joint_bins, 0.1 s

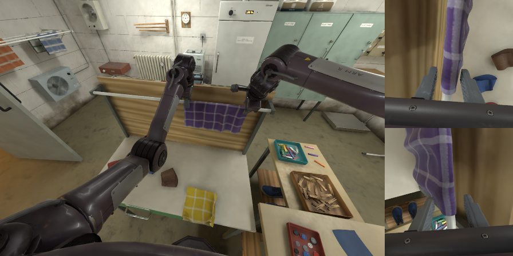R joints 110 31 -103 78 -70 -7 49, 684 -170 1281, 51 -2 -86, 86 -2 51, 46. L joints 60 -9 -4 60 -7 -109 -76, 701 117 1268, 21 0 -98, -98 2 -21, 36. Torso joints 936. Base. Head 9 45. Camera 140 11 1650, 70 11 -71, 15 -99 0

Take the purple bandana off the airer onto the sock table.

127 127 128 126 128 129 127 106 128 128 128 129 128 127 128 84 128 128 128 128 128 128
